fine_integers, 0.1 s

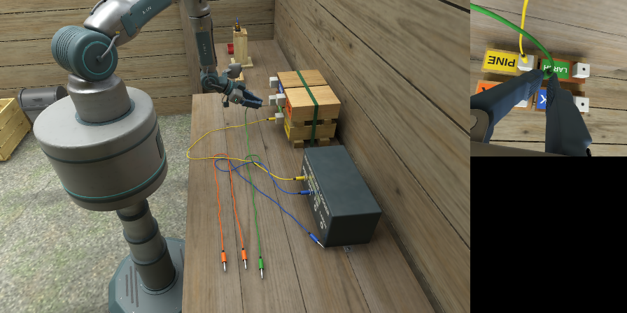R 613 233 121, 82 -12 -56, 24 96 14, 11. Camera 193 -873 810, 20 74 -65, 96 -29 -4
61348,23319,12052,3410,21330,95,1083

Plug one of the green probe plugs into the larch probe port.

62404,27274,12487,2565,21462,534,0
